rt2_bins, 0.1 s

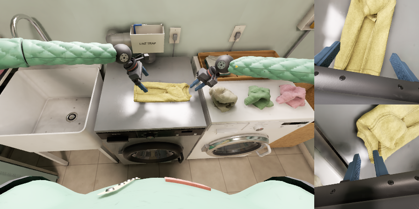R 703 -219 49, 1 53 -85, 18 83 53, 28. L 696 62 104, 0 -47 -88, -100 0 0, 110. Base. Head 0 56. Camera 136 -2 722, 55 0 -83, 0 -100 0

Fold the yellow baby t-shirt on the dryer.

0 127 128 126 133 122 135 184 128 128 128 128 128 128 0 128 128 128 128 128
